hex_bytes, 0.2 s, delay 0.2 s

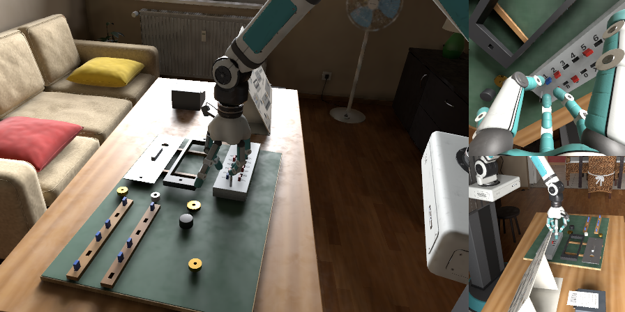R 10 510 769, 0 100 0, 96 0 -27, 24, tips 0 -20 147, 113 -37 129, 12 16 147, -12 16 147, -113 -37 129. Base. Camera 591, 3 53 85, 100 -5 0

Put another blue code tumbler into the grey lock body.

7677027EF8127EC335D67800800800800800800800800800800800800800800800800800800
